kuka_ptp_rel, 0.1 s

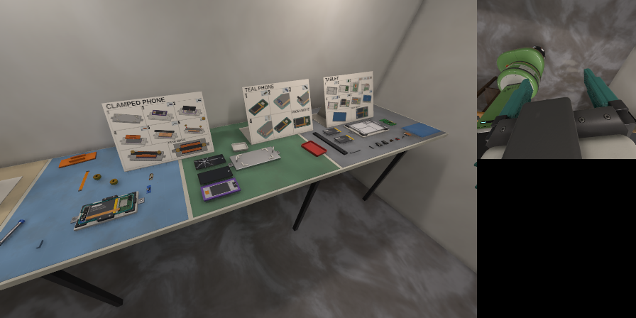R joints 147 101 -83 123 103 -89 -24, 303 -454 267, 0 0 -100, 0 -100 0, 94. Torso joints 410. Base. Head -44 40. Camera 503 136 539, 55 -53 -65, -69 -72 0

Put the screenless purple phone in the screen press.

GRIP(85.0)
